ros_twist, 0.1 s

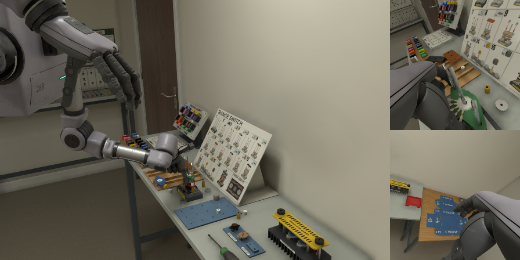R 325 -310 599, 0 0 -100, 100 0 0, 96, tips 15 -12 123, 26 105 124, 5 106 125, -16 106 122, -40 102 103. L 333 457 74, 31 8 -95, 33 -94 3, 41, tips 15 -8 124, 24 -85 126, 5 -44 71, -11 -40 63, -27 -38 57. Base. Camera 554 -887 752, -12 94 -33, 99 11 -4

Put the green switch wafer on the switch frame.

right_twist: {linear: {x: 0.000, y: 0.000, z: 0.000}, angular: {x: 0.00, y: 0.00, z: 0.00}}
right_gripper: {position: 0.096}
right_thumb: {thumb_x: 0.000, thumb_y: 0.000, thumb_z: 0.000}
right_index: {index_x: 0.000, index_y: 0.000, index_z: 0.000}
right_middle: {middle_x: 0.000, middle_y: 0.000, middle_z: 0.000}
right_ring: {ring_x: 0.000, ring_y: 0.000, ring_z: 0.000}
right_little: {little_x: 0.000, little_y: 0.000, little_z: 0.000}
left_twist: {linear: {x: 0.000, y: 0.000, z: 0.000}, angular: {x: 0.00, y: 0.00, z: 0.00}}
left_gripper: {position: 0.042}
left_thumb: {thumb_x: 0.001, thumb_y: 0.025, thumb_z: 0.000}
left_index: {index_x: 0.000, index_y: -0.025, index_z: 0.000}
left_middle: {middle_x: 0.000, middle_y: 0.000, middle_z: 0.000}
left_ring: {ring_x: 0.000, ring_y: 0.000, ring_z: 0.000}
left_little: {little_x: 0.000, little_y: 0.000, little_z: 0.000}
cmd_vel: {linear: {x: 0.000, y: 0.000}, angular: {z: 0.00}}
